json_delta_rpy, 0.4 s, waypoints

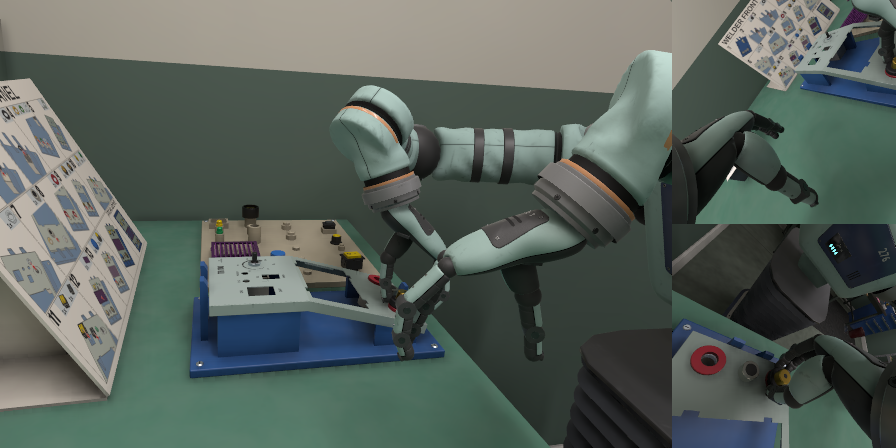R 496 -67 44, 25 3 -97, -91 34 -22, 22, tips 13 22 104, 20 57 105, 5 58 105. L 504 133 103, 0 0 -100, -99 15 0, 81, tips 13 10 103, 17 -88 105, 3 -88 105. Base. Camera 661 447 294, -15 -94 -29, -99 13 7

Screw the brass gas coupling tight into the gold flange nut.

{"right": {"position": {"x": -0.5, "y": -0.8, "z": 0.5}, "rotation": {"roll": 7.6, "pitch": 3.5, "yaw": -34.1}, "grip": 0.09, "thumb": {"thumb_x": 2.1, "thumb_y": 24.5, "thumb_z": -9.4}, "index": {"index_x": -2.0, "index_y": -13.0, "index_z": -4.0}, "middle": {"middle_x": 0.2, "middle_y": -12.3, "middle_z": -4.4}}, "left": {"position": {"x": -0.2, "y": -0.1, "z": 0.2}, "thumb": {"thumb_x": -0.2, "thumb_y": 0.8, "thumb_z": -0.1}, "index": {"index_x": 0.0, "index_y": 0.0, "index_z": 0.1}, "middle": {"middle_x": 0.1, "middle_y": -0.1, "middle_z": -0.1}}}
